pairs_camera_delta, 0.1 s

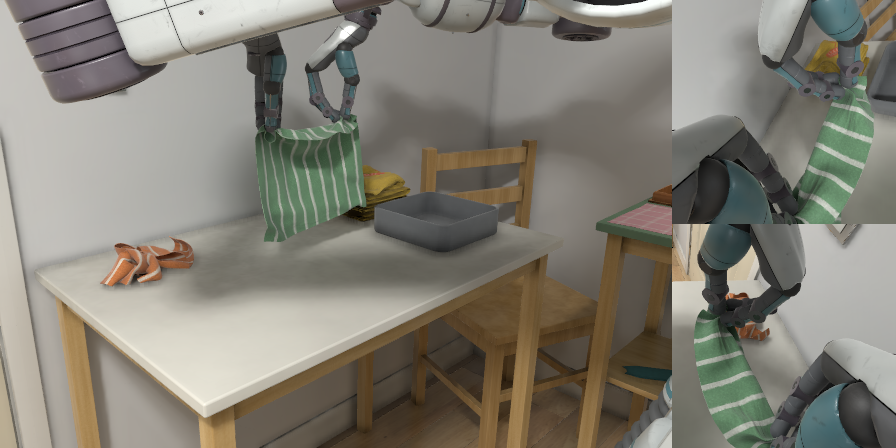R 9 -220 1198, 22 94 26, -96 16 24, 0, tips 22 52 152, 29 70 154, 5 68 153. L -116 -181 1085, 2 100 9, 12 9 -99, 0, tips 21 -52 151, 29 -69 154, 6 -67 152. Camera 439, 0 -95 -30

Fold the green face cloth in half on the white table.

R: position x=-20 y=-5 z=+21 rotation rx=+0.0 ry=-0.5 rz=+1.4 thumb thumb_x=+1 thumb_y=+11 thumb_z=-4 index index_x=+0 index_y=-9 index_z=-3 middle middle_x=+0 middle_y=-1 middle_z=-1 | L: position x=-20 y=-6 z=+20 rotation rx=+2.0 ry=+0.0 rz=+0.0 thumb thumb_x=+2 thumb_y=-11 thumb_z=-4 index index_x=+0 index_y=+10 index_z=-3 middle middle_x=+0 middle_y=+1 middle_z=+0
